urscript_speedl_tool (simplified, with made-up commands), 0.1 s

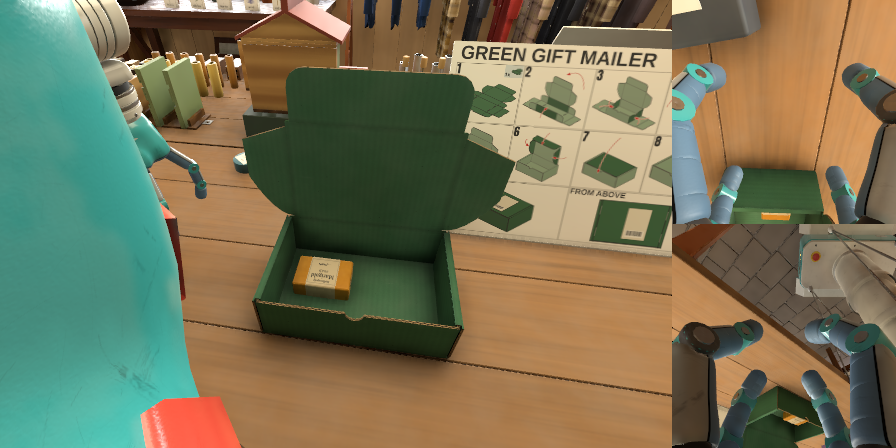R 331 185 -115, -12 98 16, -98 -15 16, 45, tips 0 -29 124, 29 0 123, 0 29 123, -29 0 123. L -240 278 339, -1 100 0, -63 0 77, 104, tips 0 59 123, 59 0 123, 0 -59 123, -59 0 123. Base. Head 55 42. Camera 394, 0 67 74, 100 0 0

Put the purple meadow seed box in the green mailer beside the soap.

right: speedl(in_tool([0.000, 0.000, 0.000, 0.00, 0.00, 0.00]), a=5)
right: rq_move(165)
right: set_thumb([0.000, 0.000, 0.000])
right: set_index([0.000, 0.000, 0.000])
right: set_middle([0.000, 0.000, 0.000])
right: set_ring([0.000, 0.000, 0.000])
left: speedl(in_tool([0.035, 0.232, 0.006, 0.07, 0.06, -0.13]), a=5)
left: rq_move(43)
left: set_thumb([0.000, 0.000, 0.000])
left: set_index([0.000, 0.000, 0.000])
left: set_middle([0.000, 0.000, 0.000])
left: set_ring([0.000, 0.000, 0.000])
set_base([0.000, 0.000, 0.00])
set_head([0.00, 0.00])
